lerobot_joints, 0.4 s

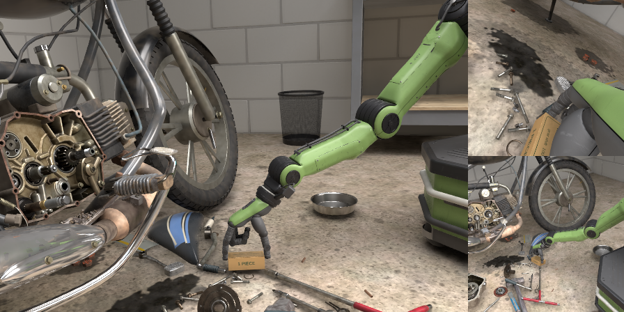R joints 39 9 34 -36 27, 682 -271 44, 8 15 -99, 89 -46 1, 60, tips 15 -5 124, 15 96 125, 6 44 72, -10 40 64. Torso joints 39. Camera 1140 579 519, -45 -86 -23, -88 47 -4
{"j1.pos": 39.2, "j2.pos": 9.2, "j3.pos": 34.1, "j4.pos": -35.9, "j5.pos": 27.4, "grip.pos": 62, "thumb_x.pos": 15.3, "thumb_y.pos": -4.6, "thumb_z.pos": 124.1, "index_x.pos": 15.1, "index_y.pos": 96.2, "index_z.pos": 125.3, "middle_x.pos": 5.9, "middle_y.pos": 43.9, "middle_z.pos": 72.0, "ring_x.pos": -10.2, "ring_y.pos": 40.2, "ring_z.pos": 64.1, "t1.pos": 38.5}

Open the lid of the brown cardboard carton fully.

{"j1.pos": 40.7, "j2.pos": 9.1, "j3.pos": 29.8, "j4.pos": -33.0, "j5.pos": 27.2, "grip.pos": 59, "thumb_x.pos": 15.3, "thumb_y.pos": -3.0, "thumb_z.pos": 124.4, "index_x.pos": 15.2, "index_y.pos": 95.2, "index_z.pos": 126.0, "middle_x.pos": 5.9, "middle_y.pos": 43.9, "middle_z.pos": 71.9, "ring_x.pos": -10.2, "ring_y.pos": 40.2, "ring_z.pos": 64.0, "t1.pos": 38.5}
